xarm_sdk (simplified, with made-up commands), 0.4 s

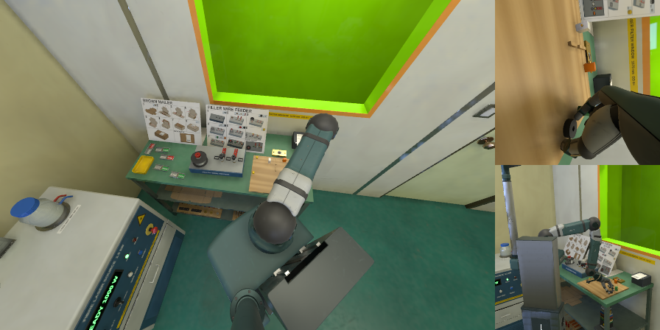R 228 -427 876, -28 -51 -81, 88 -48 0, 24, tips 14 20 124, 15 74 125, 6 43 74. Base. Head -35 56. Camera -2 132 1797, 46 -32 -83, -57 -82 0
arm.set_servo_cartesian([228.3, -427.2, 875.7, 179.8, 35.5, 61.0])
arm.set_gripper_position(214)
arm.move_thumb(14.5, 19.7, 124.4)
arm.move_index(15.3, 74.3, 125.1)
arm.move_middle(6.5, 43.4, 73.7)
base.move(0.0, 0.0, 0.0)
head.move(-34.9, 55.9)

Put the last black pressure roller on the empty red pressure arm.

arm.set_servo_cartesian([228.7, -426.9, 875.5, 179.8, 35.5, 60.9])
arm.set_gripper_position(119)
arm.move_thumb(15.4, 27.8, 124.5)
arm.move_index(15.3, 67.5, 125.2)
arm.move_middle(6.5, 43.4, 73.8)
